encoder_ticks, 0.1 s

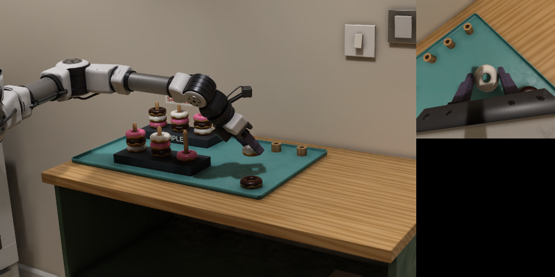R joints -32 93 92 100 123 67 -66, 873 -185 72, 63 -11 -77, -18 -98 0, 51. Torso joints 600. Camera -260 -1463 624, 59 76 -29, 78 -62 -5
1685,3110,3099,3185,3448,2816,1298,51,600

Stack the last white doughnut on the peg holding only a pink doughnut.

1616,3143,3078,3276,3435,2868,1235,49,600
